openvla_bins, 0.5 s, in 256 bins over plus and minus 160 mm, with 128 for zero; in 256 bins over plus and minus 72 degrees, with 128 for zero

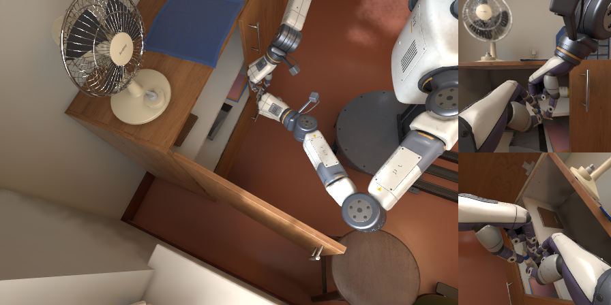R 120 -245 1086, 14 33 93, -93 38 1, 6, tips 16 31 124, 16 61 126, 7 44 68, -10 42 60, -21 40 54. L 129 -222 1062, -19 -52 83, 88 29 38, 3, tips 16 -33 124, 16 -57 126, 7 -45 63, -10 -42 56, -22 -42 51. Base. Camera 1038, -15 -35 -92

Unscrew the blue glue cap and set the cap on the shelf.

128 128 128 128 128 128 0 128 128 128 128 128 128 128 128 128 128 128 128 128 128 128 126 145 111 124 130 128 0 128 128 128 128 128 128 128 128 128 128 128 128 128 128 128 128 128 128
